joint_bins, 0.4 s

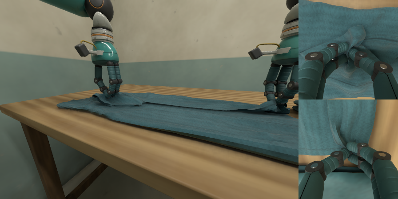R joints 119 49 -75 82 -85 92 -130, 580 -86 49, 0 -1 -100, 98 18 -1, 0, tips 0 -6 146, 12 5 147, -12 6 147. L joints 63 118 -33 133 -72 74 144, 362 353 51, -1 0 -100, -18 98 0, 0, tips 0 9 147, 12 -7 148, -12 -7 148. Torso joints 326. Base. Head 34 15. Camera 165 53 115, 80 55 -26, 57 -82 0

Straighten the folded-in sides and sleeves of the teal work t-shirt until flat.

128 128 128 128 128 128 128 0 128 128 128 128 128 128 128 128 128 129 128 130 127 130 130 127 0 128 128 128 128 128 128 128 128 128 128 128 128 128 128 128
